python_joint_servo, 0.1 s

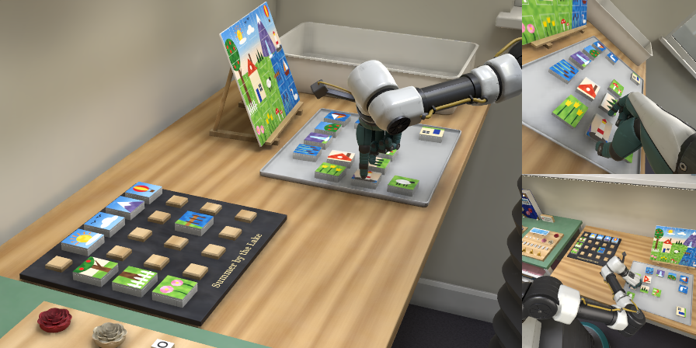R joints -20 49 109 18 -107 131, 235 -532 43, 0 0 -100, -49 -87 0, 36, tips 15 12 124, 15 82 126, 6 44 74, -10 40 66, -21 39 60. Torso joints 399. Base. Camera 687 871 686, -15 -90 -42, -99 15 3
arm.servo_j([-0.355, 0.848, 1.897, 0.309, -1.869, 2.290])
arm.gripper.move(0.036)
arm.move_thumb(0.015, 0.012, 0.124)
arm.move_index(0.015, 0.082, 0.126)
arm.move_middle(0.006, 0.044, 0.074)
arm.move_ring(-0.010, 0.040, 0.066)
arm.move_little(-0.021, 0.039, 0.060)
torso.move(0.399)
base.move(0.000, 0.000, 0.000)

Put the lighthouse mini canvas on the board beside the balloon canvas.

arm.servo_j([-0.346, 0.839, 1.891, 0.300, -1.872, 2.281])
arm.move_index(0.015, 0.082, 0.125)
arm.move_ring(-0.010, 0.040, 0.065)
arm.move_little(-0.021, 0.039, 0.059)
